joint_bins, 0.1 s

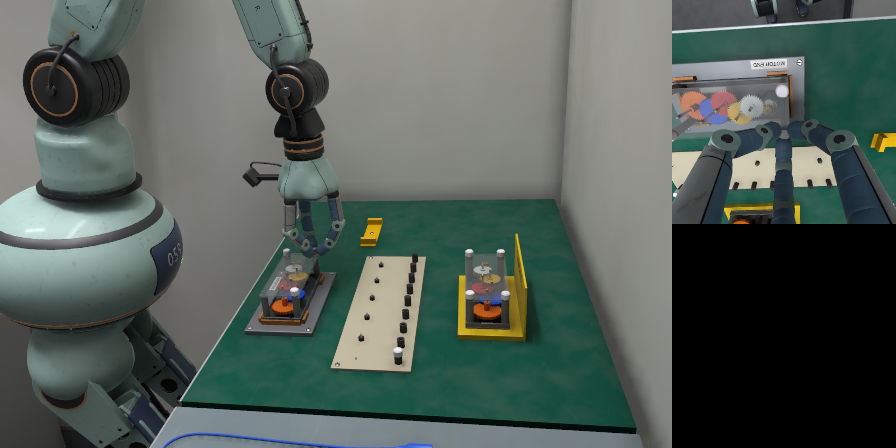R joints 13 24 132 5 17 -65, 330 -81 68, 0 0 -100, 67 74 0, 8, tips 0 -12 146, 11 6 146, -10 5 146. Torso joints 291. Base. Camera 426 -980 475, -6 92 -38, 100 3 -8

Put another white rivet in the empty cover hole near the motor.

128 128 128 128 128 128 18 128 127 128 130 129 128 125 129 128 128 128 128 128
